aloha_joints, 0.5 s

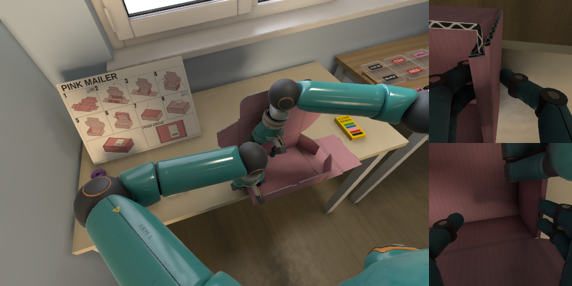R joints 104 24 -65 79 82 -85 -24, 505 101 91, -2 18 -98, -15 97 19, 85, tips 0 -52 146, 12 50 146, -12 50 147. L joints 88 66 -74 126 62 -77 3, 448 153 28, 22 -4 -97, -14 99 -7, 5, tips 0 6 145, 12 -16 145, -12 -16 146. Torso joints 381. Base. Camera 140 255 657, 62 -4 -78, -16 -98 -8
[1.539, 1.144, -1.285, 2.201, 1.090, -1.350, 0.048, 0.04, 0.000, 0.006, 0.145, 0.012, -0.016, 0.145, -0.012, -0.016, 0.146, 1.817, 0.424, -1.142, 1.376, 1.426, -1.486, -0.416, 0.67, 0.000, -0.052, 0.146, 0.012, 0.050, 0.146, -0.012, 0.050, 0.147, 0.381, 0.000, 0.000, 0.000]

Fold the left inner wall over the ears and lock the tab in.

[1.539, 1.144, -1.285, 2.197, 1.090, -1.347, 0.044, 0.00, 0.000, 0.004, 0.144, 0.012, -0.015, 0.145, -0.012, -0.014, 0.145, 1.776, 0.421, -1.159, 1.361, 1.396, -1.452, -0.430, 0.60, 0.000, -0.052, 0.146, 0.012, 0.051, 0.146, -0.012, 0.051, 0.147, 0.381, 0.000, 0.000, 0.000]
